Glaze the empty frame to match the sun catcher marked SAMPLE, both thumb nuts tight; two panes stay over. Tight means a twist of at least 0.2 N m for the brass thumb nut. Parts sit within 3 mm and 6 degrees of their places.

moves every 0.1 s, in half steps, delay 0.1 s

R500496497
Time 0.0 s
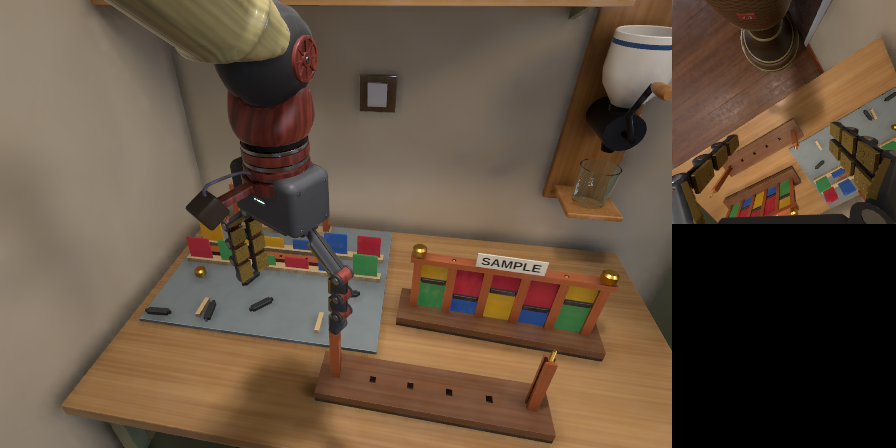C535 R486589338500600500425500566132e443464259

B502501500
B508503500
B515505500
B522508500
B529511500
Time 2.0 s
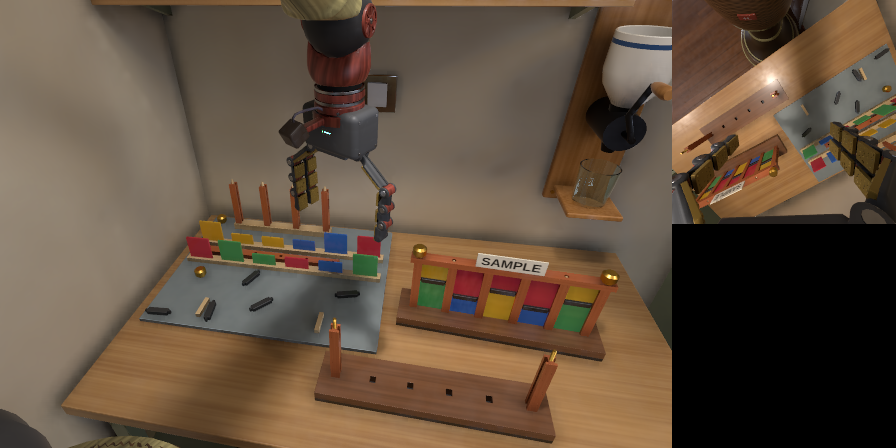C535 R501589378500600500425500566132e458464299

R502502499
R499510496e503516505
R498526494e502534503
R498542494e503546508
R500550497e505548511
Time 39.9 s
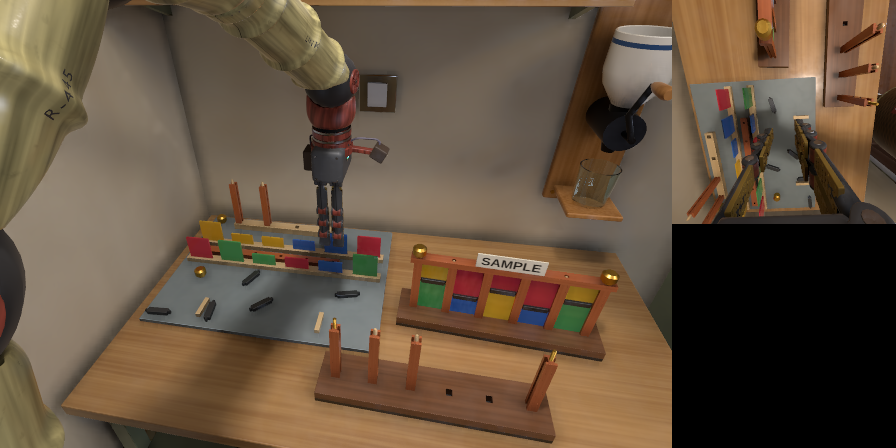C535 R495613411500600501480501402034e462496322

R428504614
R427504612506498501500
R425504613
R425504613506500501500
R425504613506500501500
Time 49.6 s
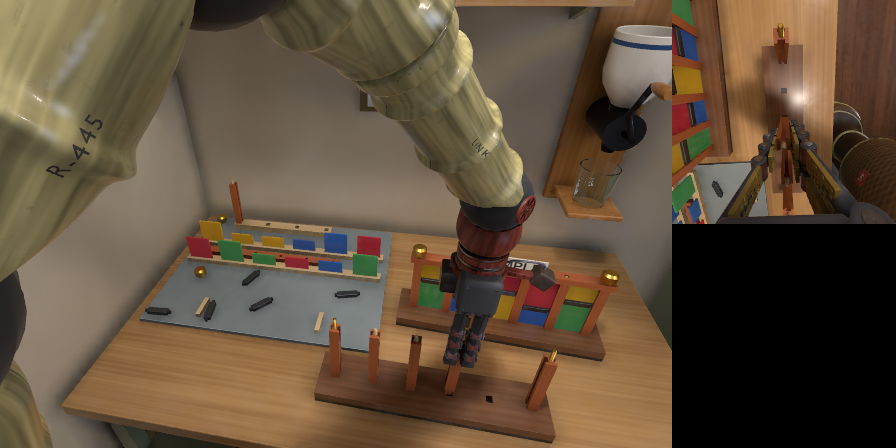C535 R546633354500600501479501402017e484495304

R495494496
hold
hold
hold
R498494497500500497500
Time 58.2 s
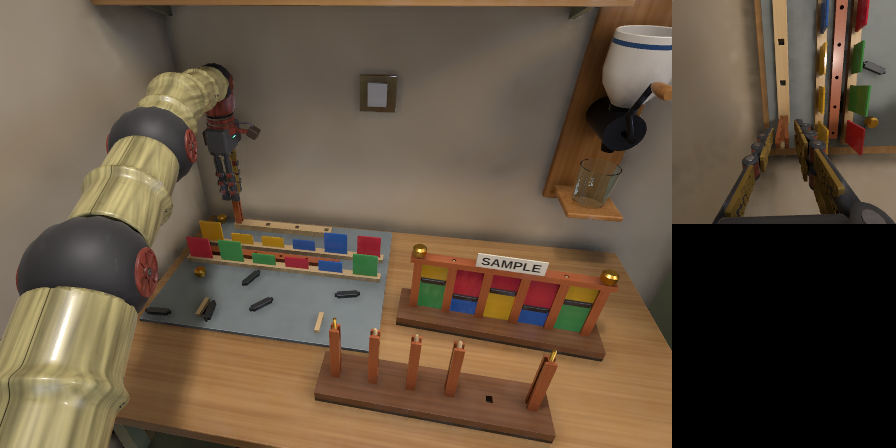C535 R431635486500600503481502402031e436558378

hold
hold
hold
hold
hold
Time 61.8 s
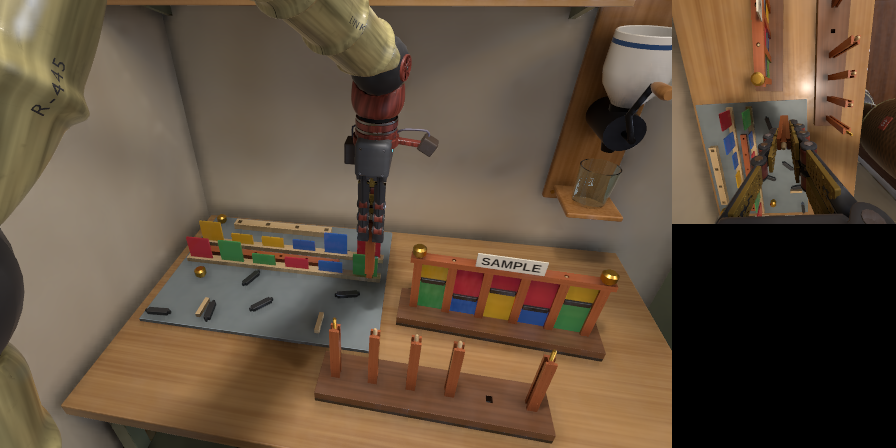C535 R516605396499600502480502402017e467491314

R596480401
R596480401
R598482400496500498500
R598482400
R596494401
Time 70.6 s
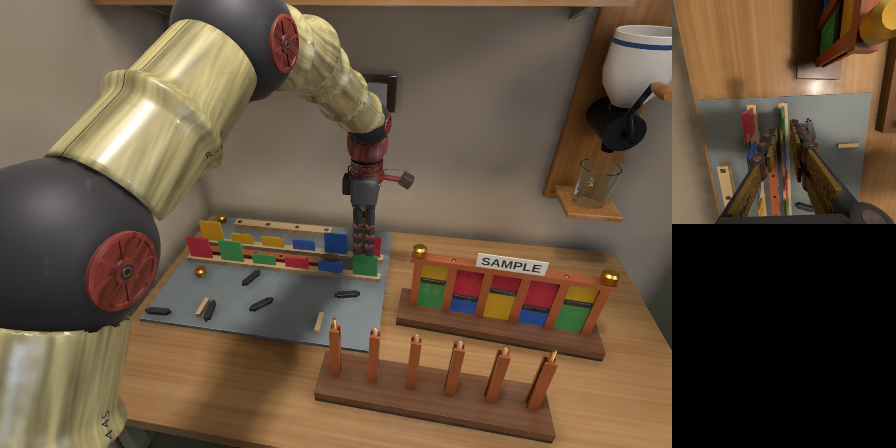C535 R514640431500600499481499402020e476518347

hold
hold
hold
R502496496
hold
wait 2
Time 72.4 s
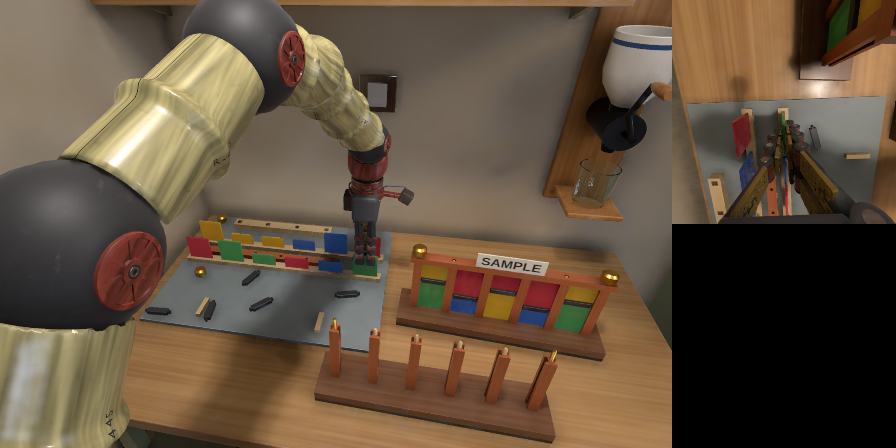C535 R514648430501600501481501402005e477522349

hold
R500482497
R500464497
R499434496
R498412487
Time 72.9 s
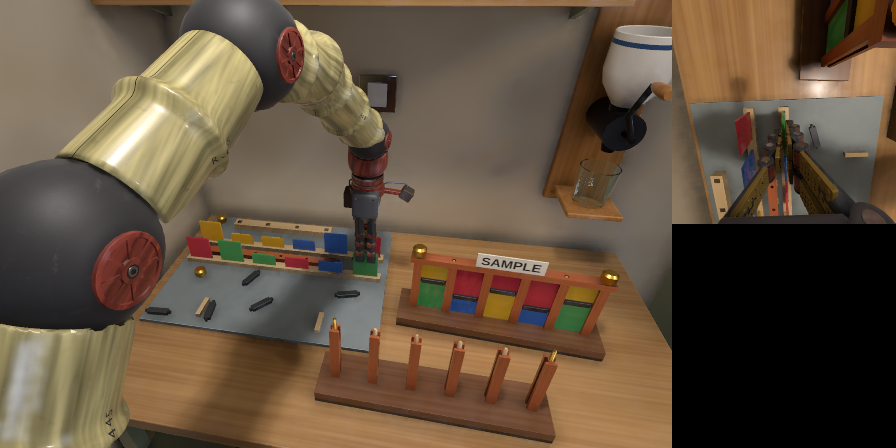C535 R514645431501600501481501402004e477520348

R494402460
R490412426
R488428399
R485442381497502502500
R485450374
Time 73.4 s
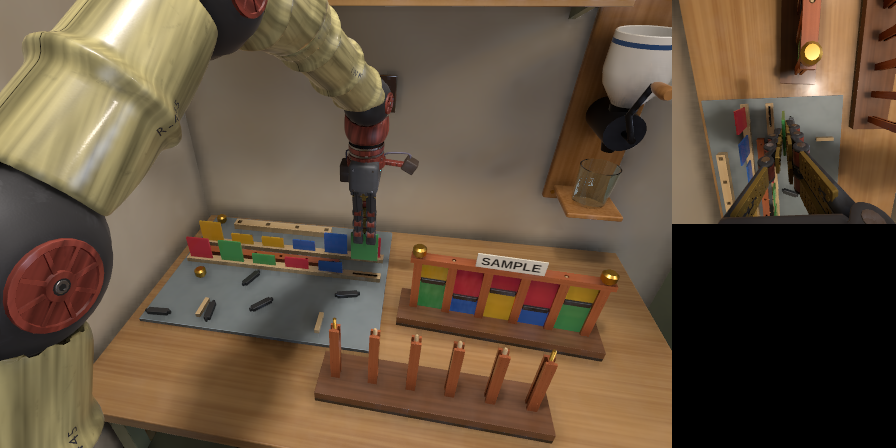C535 R513624417501600502481502402004e472504332

R485454374
R485454374
R485454374
R484456377
R485458381496502501500
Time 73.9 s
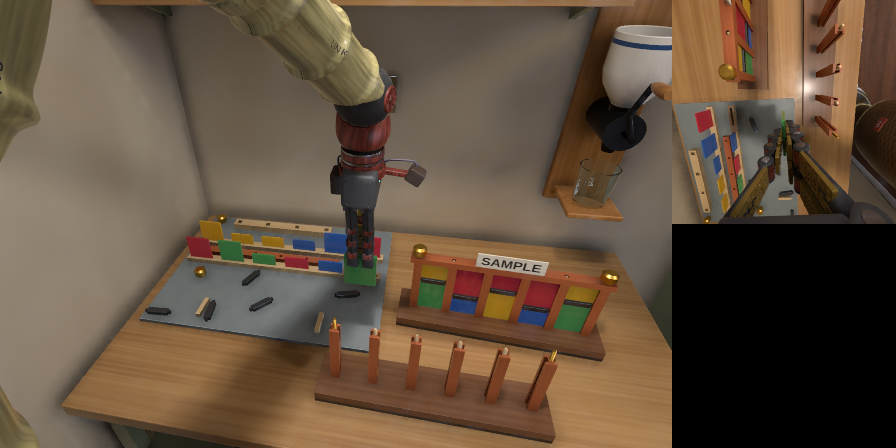C535 R508612385501600501480502402004e463488306

R488464399
R489474422
R495496455
R500512483498500501500
R500514497
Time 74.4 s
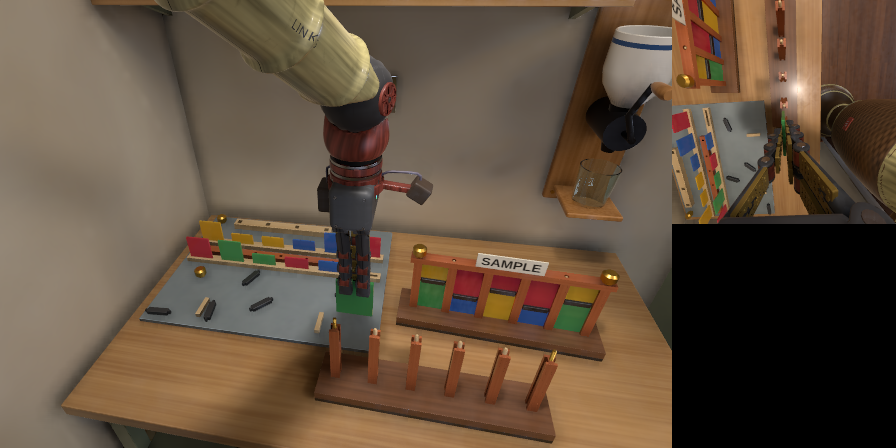C535 R505605362501600500479500402004e454482288

hold
hold
hold
hold
hold
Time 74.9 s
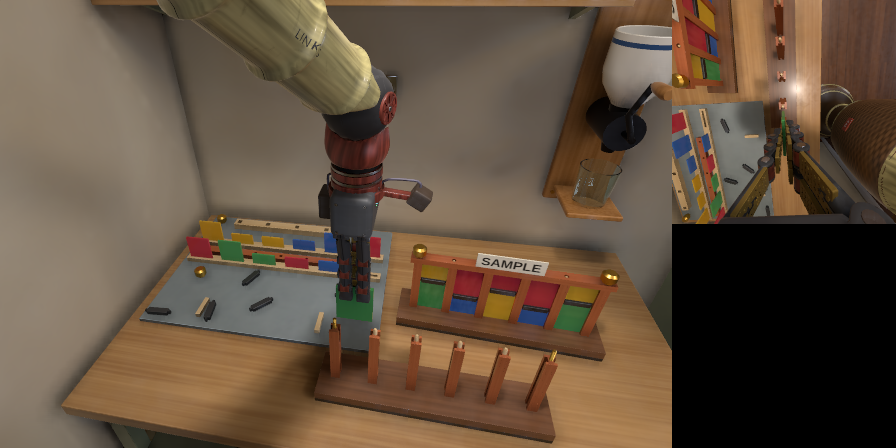C535 R505607362500600500479500402004e455482288

R502500499
hold
hold
R499496496
hold
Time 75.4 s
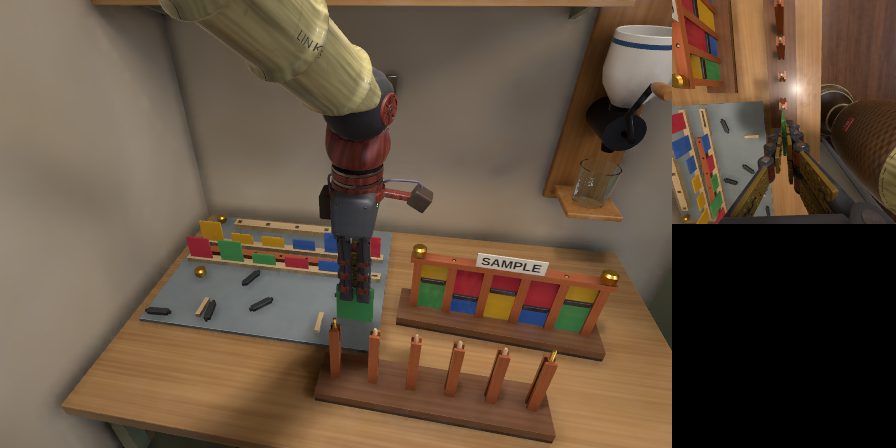C535 R506607362500600500479500402004e455483289

hold
R500504497
R500512497
R500518497499502498500
R500520497
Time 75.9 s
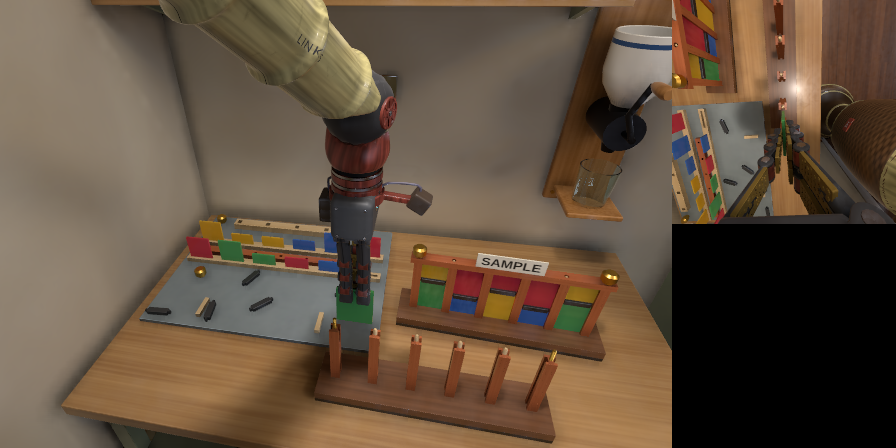C535 R505609362500600500479500402004e455483289

R500522497
R500524497
R500528497
R500536497
R499548496
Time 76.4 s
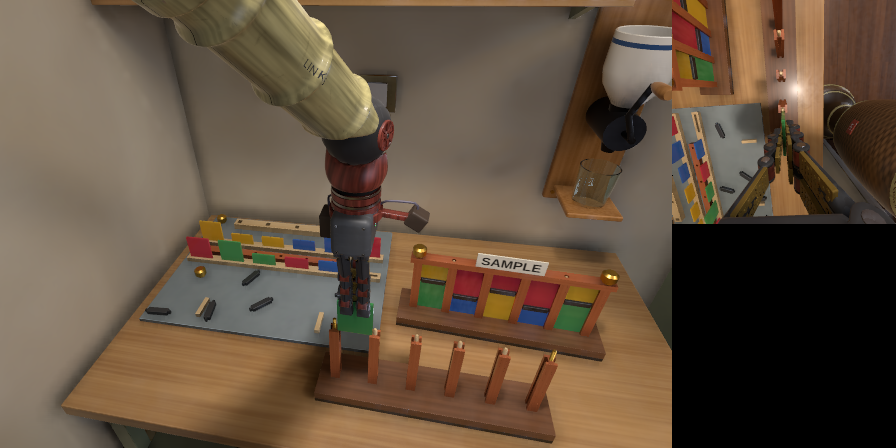C535 R506616362501600499479499402004e458485293

R500556497
R500560497
R500560497
R499558496
R499556496
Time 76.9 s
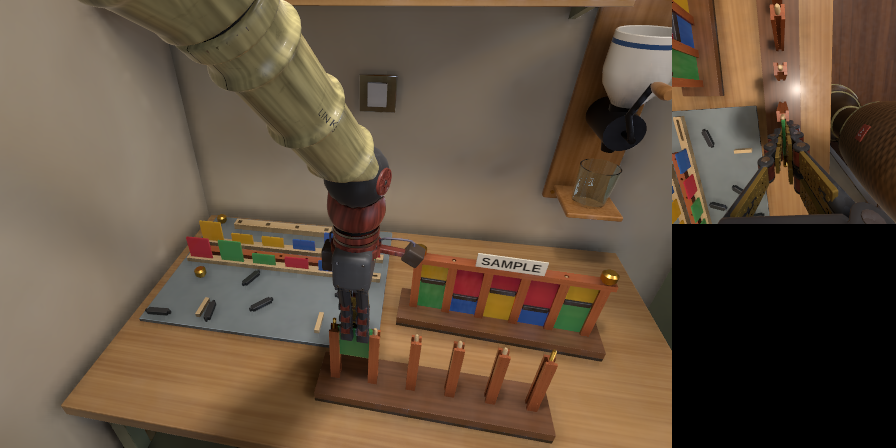C535 R506632362501600499479499402004e463489301

R499546496
R499536496
R500522497
R499512498
R498504497
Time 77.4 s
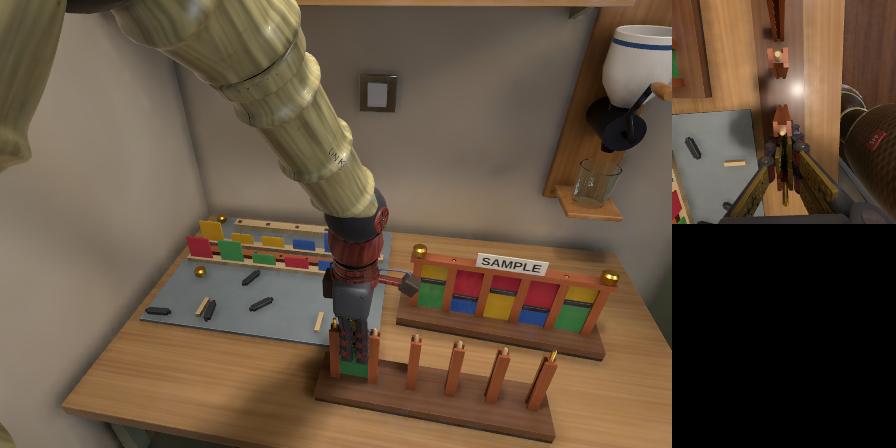C535 R506644362501600499479500402004e467494307

hold
hold
R500498497500500500510
hold
hold
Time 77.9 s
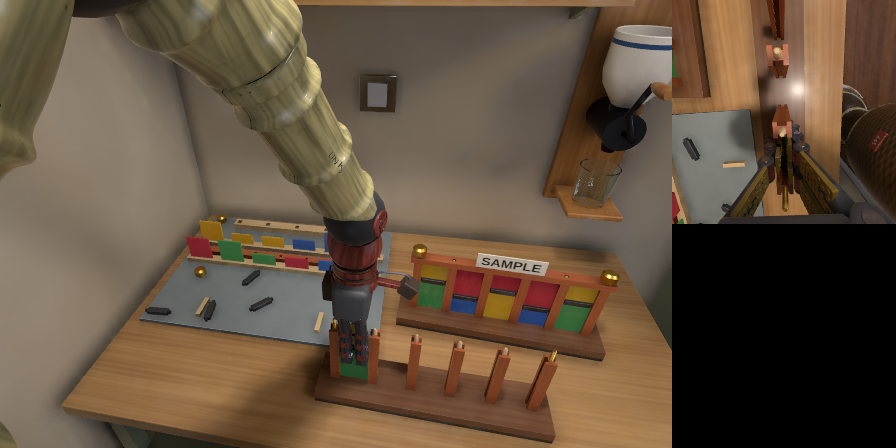C535 R505645362501600499479500402004e467494307

hold
hold
hold
hold
hold
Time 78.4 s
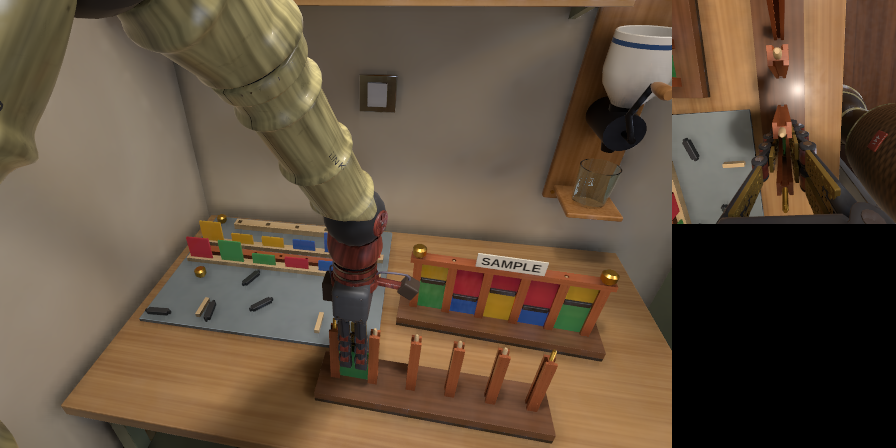C535 R505645362501600499479499402016e467494308

R500484497
R500466497
R500436497
R499412496
R500392497
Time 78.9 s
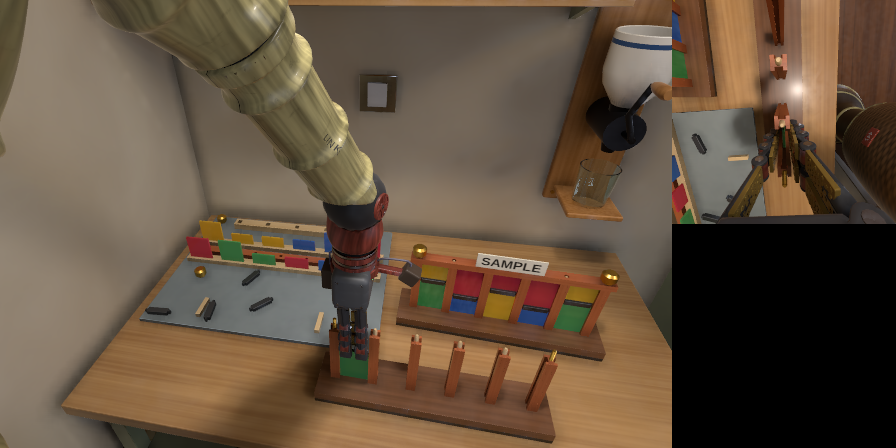C535 R506636362501600499479500402016e465491304

R500386500
R500388514
R501400536500498503510
R499436572500490503500
R499480603498482501500
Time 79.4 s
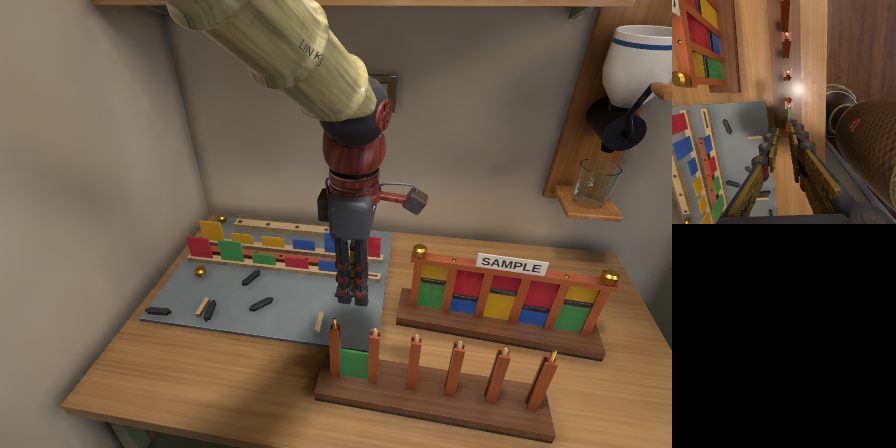C535 R505608367501600500480500402016e457484292

R497524617498478501500
R495548618501480502500
R495560611503482500500
R494564607503482500500
R494572599503482500500
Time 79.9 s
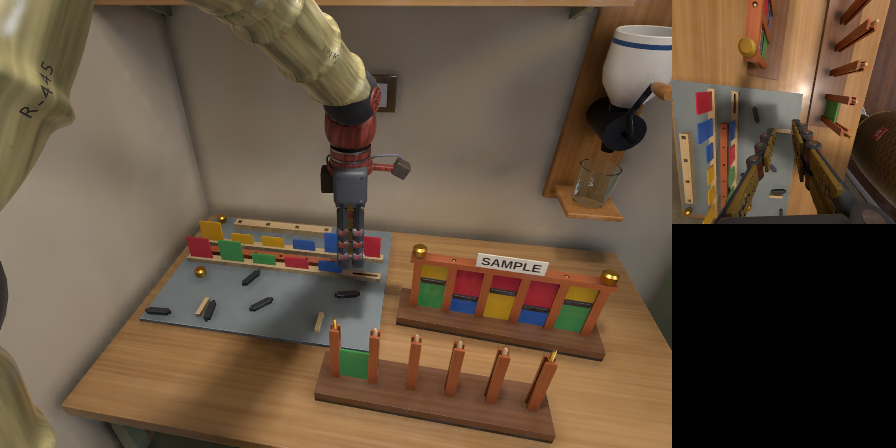C535 R504618398500600499498499400026e464492315

R495584591504482499500
R498596567
R498602538
R500594514
R501576502
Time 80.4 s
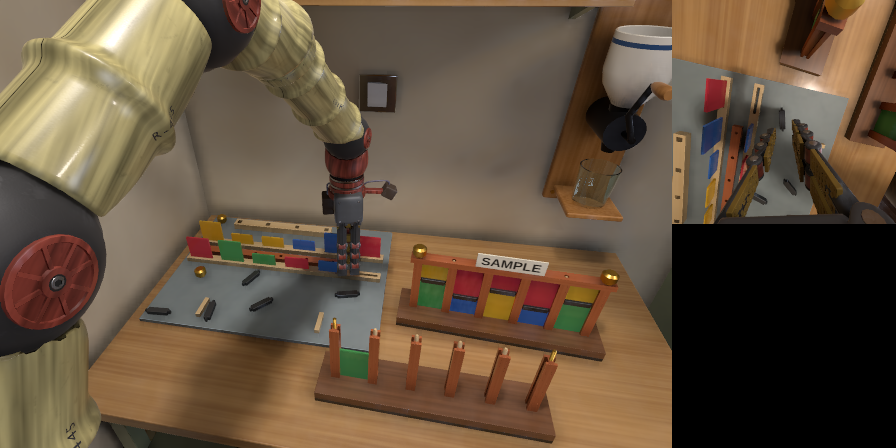C535 R503642416500600499507499400026e470509337

R500552497503500500500
R499532496
R500514497
hold
hold
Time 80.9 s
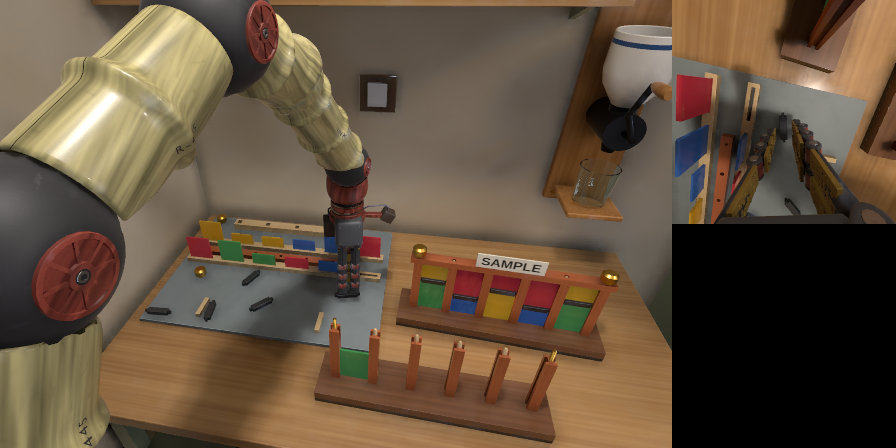C535 R504653416500600500507500400026e472515342

hold
hold
R499504498
R498514497
R498522497
R500526497502498499481
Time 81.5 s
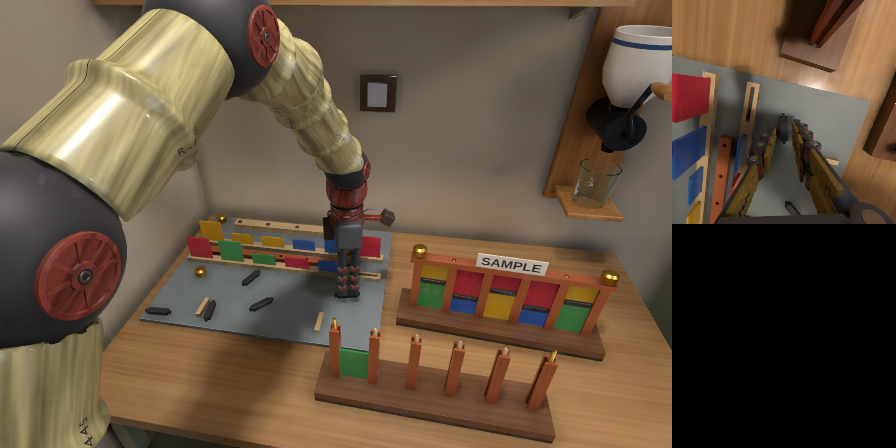C535 R503655416500600500507500400026e472516343

R500522497
R499516496
R499506496
hold
hold
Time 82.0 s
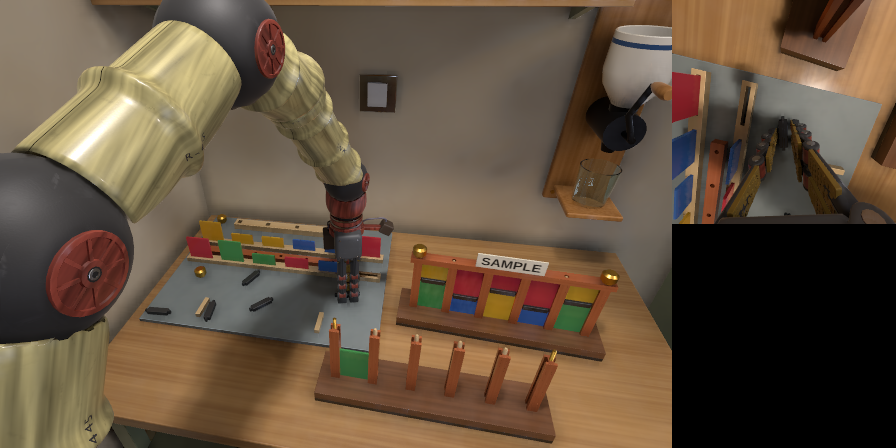C535 R503660416501600500508500400018e473519345

hold
hold
hold
hold
R500496500
hold
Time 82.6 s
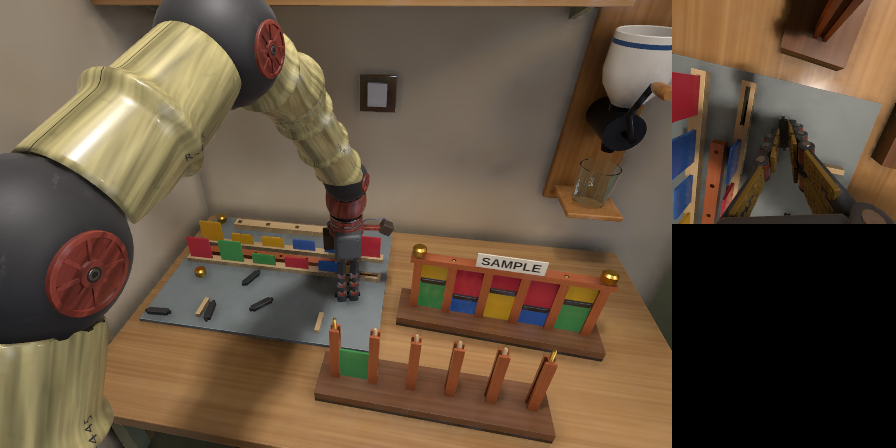C535 R503660416501600500508500400013e473519345

hold
hold
R500480497
R500460497
R499426496
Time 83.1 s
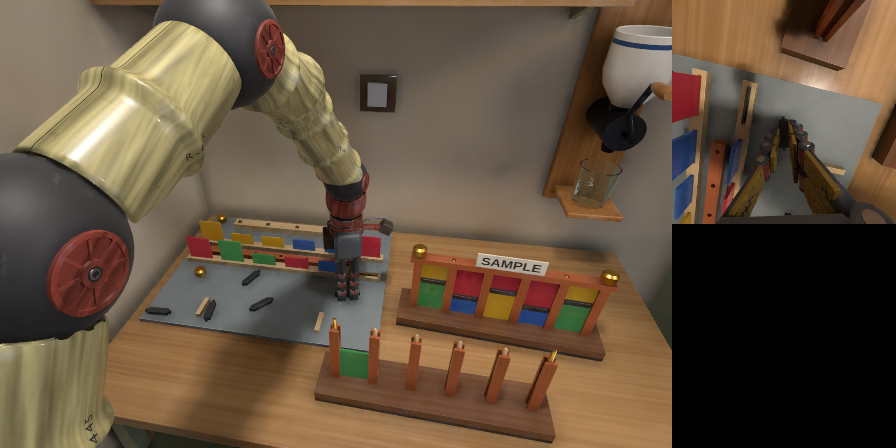C535 R503660417501600500508500400013e473519345

R499404488
R501392467500504500500
R502396437498506501500
R505410406500512503500
R505424384498520501500
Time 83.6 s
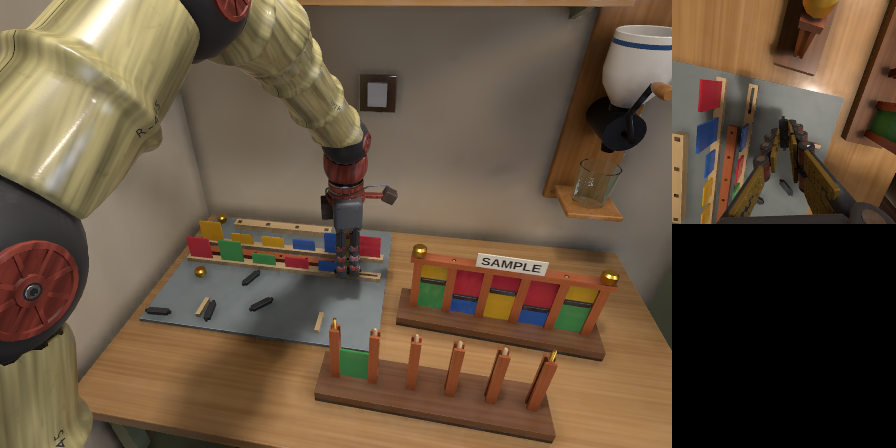C535 R504637410501600501506501400013e469504331

R504436373497522502500
R503440371496520501500
R504446373496520501500
R504450377496518501500
R503468396496516501500
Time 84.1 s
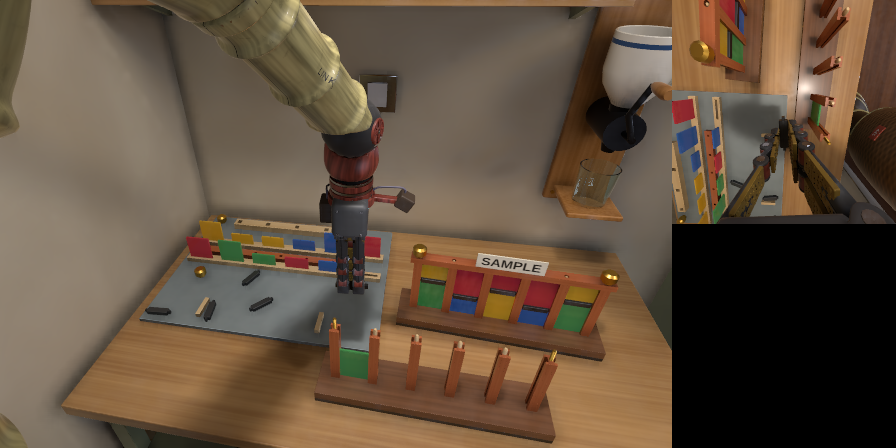C535 R505620379501600502488502401013e462488304

R502488423497512500500
R502510457
R501518484
R500514497498500501500
hold
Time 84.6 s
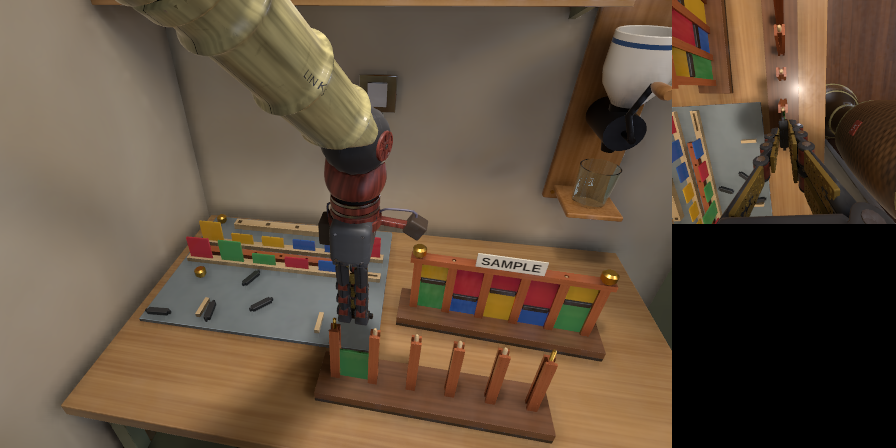C535 R505618362500600500479500402013e458485294

R499496496
hold
hold
hold
R500506497
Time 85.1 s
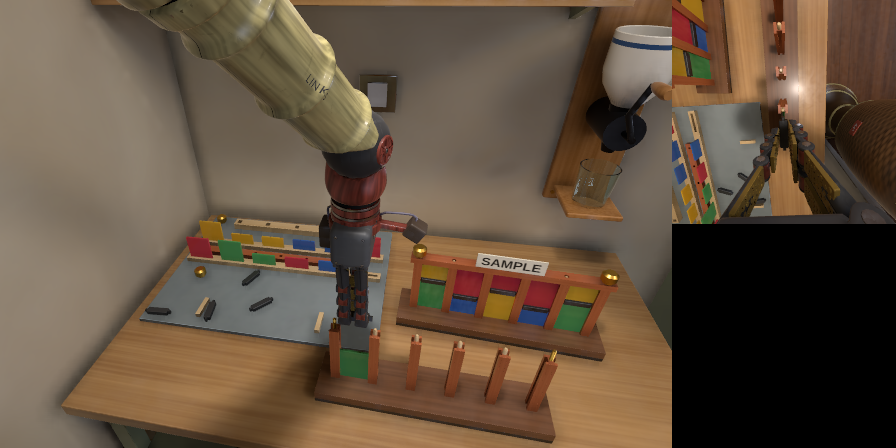C535 R505619362500600500479500402013e458485294

R499514496500500497500
R498520494
R499522496
R499524496
R500526497
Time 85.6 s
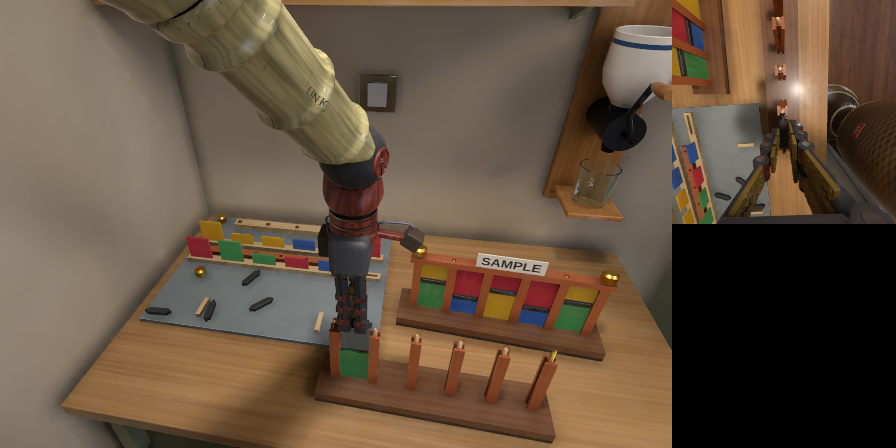C535 R505624362501600500479500402013e459486296

R500536497
R500546497
R499546496
R499538496
R499528496
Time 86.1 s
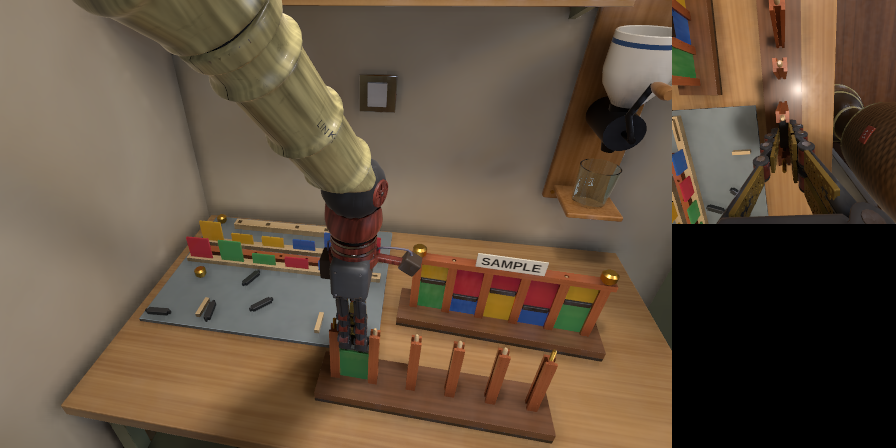C535 R505635362501600500479500402013e463490301

R499518496
R499506496
hold
hold
R499498496500500500512
hold
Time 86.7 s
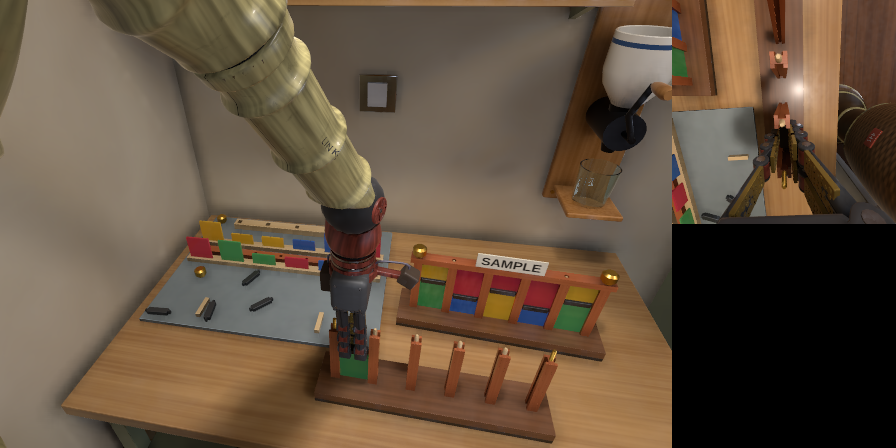C535 R505639362501600501479501402013e465492304

hold
hold
hold
hold
hold
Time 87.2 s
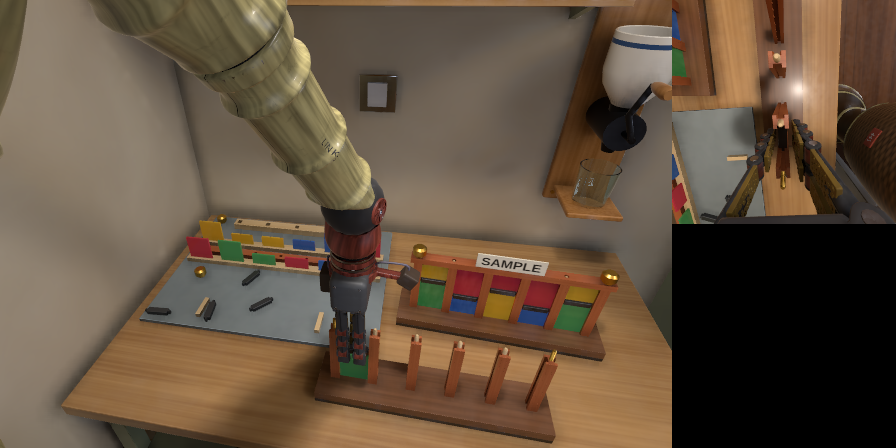C535 R505639362501600500479501402025e465492304

hold
R500482497
R500464497
R500434497
R500410497
R500392500
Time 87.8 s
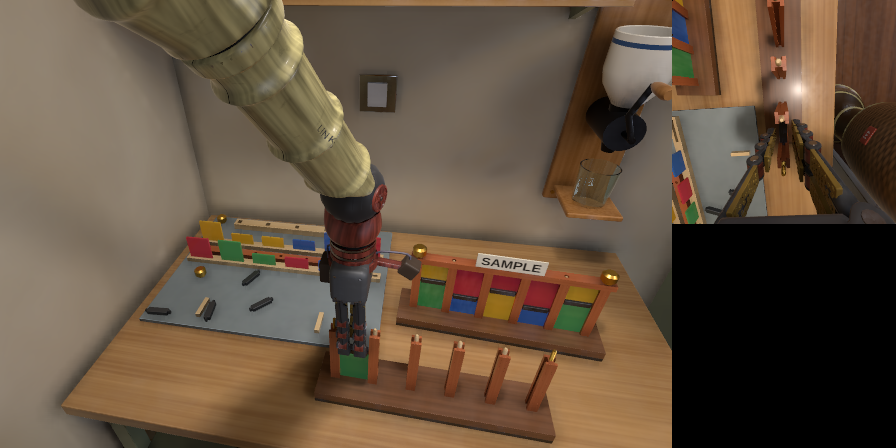C535 R505633362502600501479501402025e462489300

R496390508498500501495
R481404535
R467432567
R454474595
R446512608
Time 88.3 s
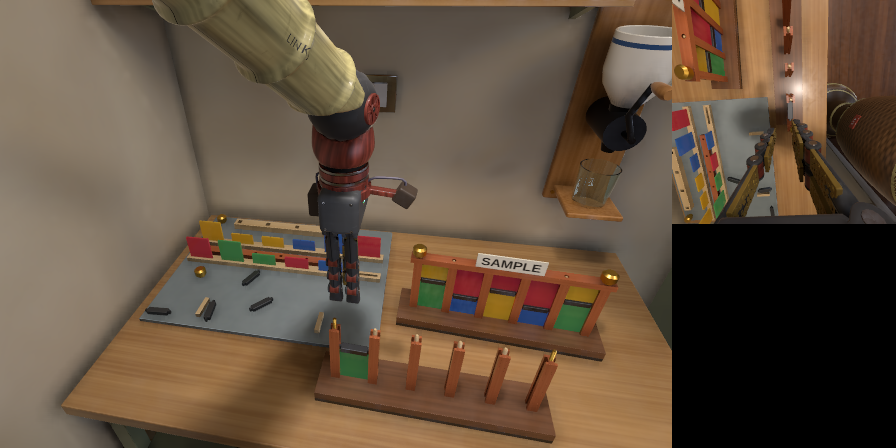C535 R501608369502600500479500402025e455483293

R444536612
R445544609504498502500
R445546607
R444546605
R445548607
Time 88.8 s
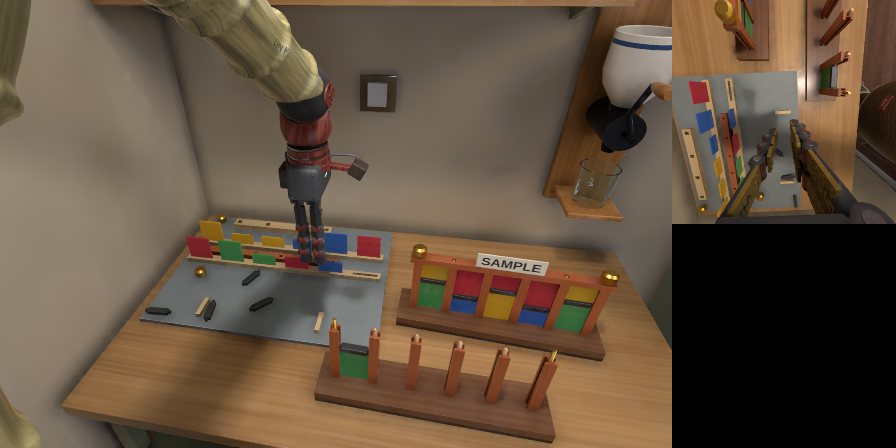C535 R487616399501600499480499402020e457491315

R446550608
R445550609
R444550608
R444548608504498502500
R445548607
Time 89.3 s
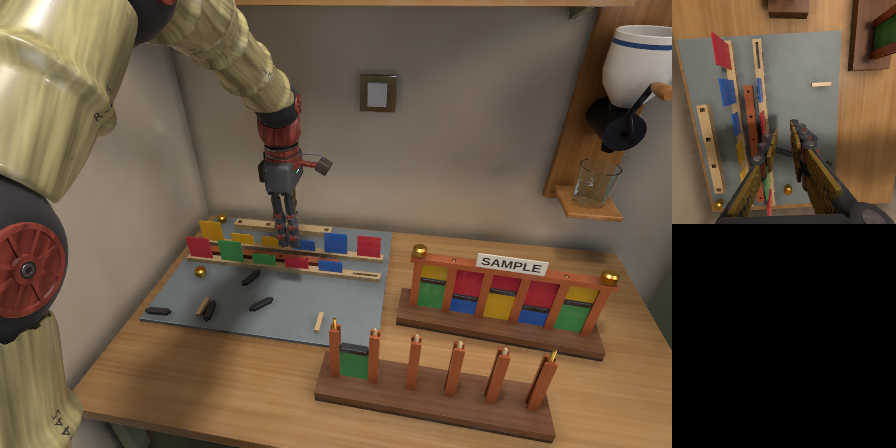C535 R473629428501600499480499402020e455506339

R449548604
R450546599
R456540584
R466532563
R481526535
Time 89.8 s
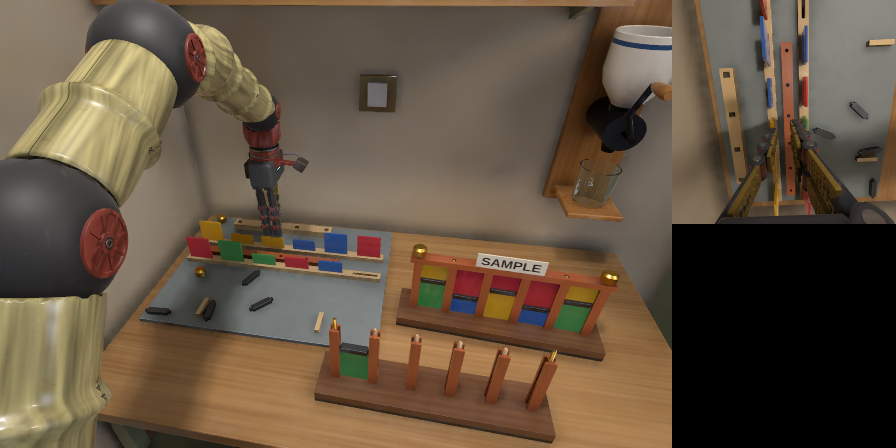C535 R460642455500600499481499402020e450526360

R492522510
R499512498
hold
hold
R500504497
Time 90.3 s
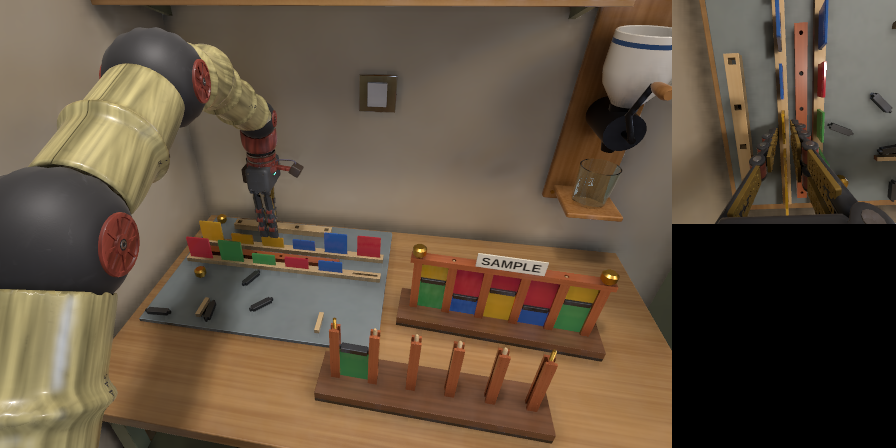C535 R457647459500600500481500402020e449531364

R500516497
R500530497
R499536498500498500480
R498532497
R499522496
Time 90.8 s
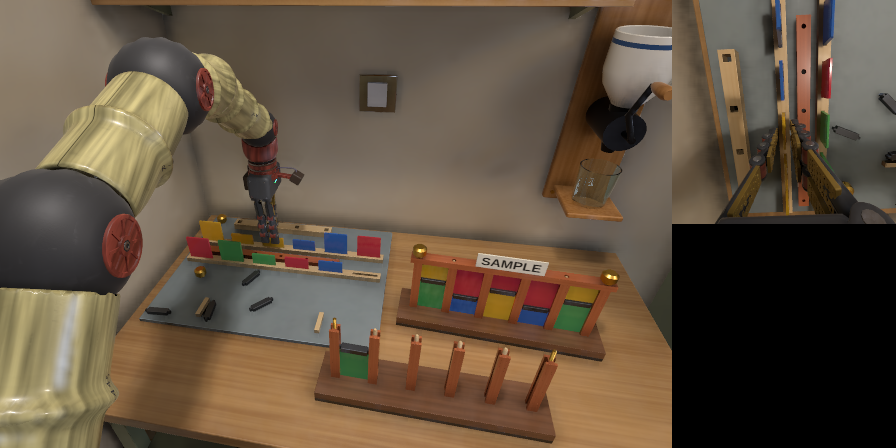C535 R457653460500600500481500402020e449535365

hold
hold
R500494497
hold
hold
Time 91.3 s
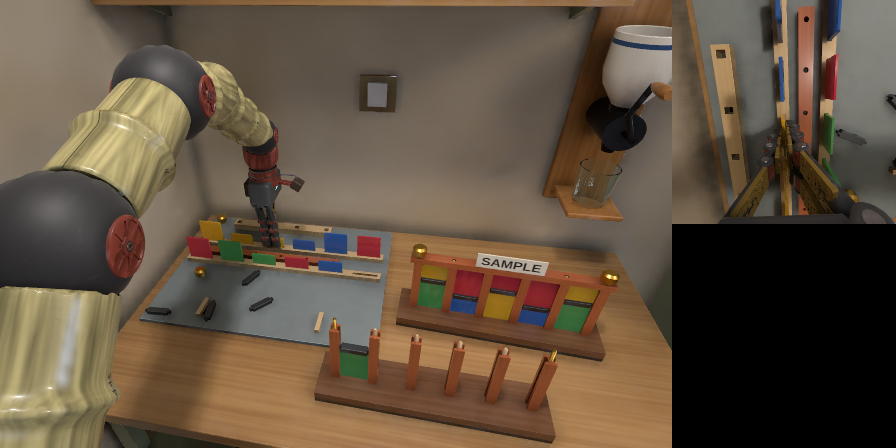C535 R457656460500600501482501402005e449536366

hold
hold
hold
R500484497
R500466497
R501436494
